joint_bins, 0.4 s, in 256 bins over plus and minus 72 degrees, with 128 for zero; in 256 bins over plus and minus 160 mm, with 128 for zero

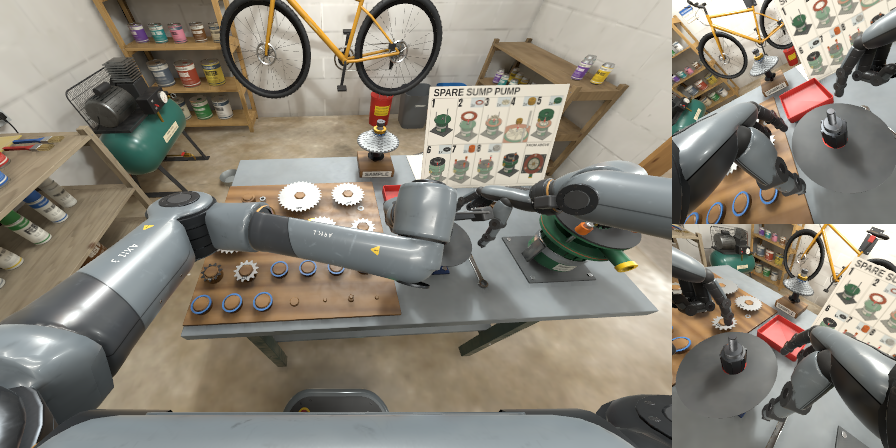R joints 33 114 -48 131 111 -27 15, 475 -307 123, -11 30 -95, 96 26 -3, 54, tips 16 -2 124, 28 94 125, 6 44 75, -13 40 67. L joints 69 19 -74 115 35 -100 113, 445 -157 127, 0 -20 -98, -99 -12 3, 52, tips 17 0 124, 28 -93 126, 6 -44 71, -13 -40 63. Torso joints 637. Base. Head 0 50. Camera 127 0 547, 64 0 -77, 0 -100 0

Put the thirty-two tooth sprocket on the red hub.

129 124 121 128 119 131 131 144 128 128 128 128 128 128 128 128 128 128 128 128 126 128 124 127 125 132 130 138 128 128 128 128 128 128 128 128 128 128 128 128 144 128 128 128 128 128
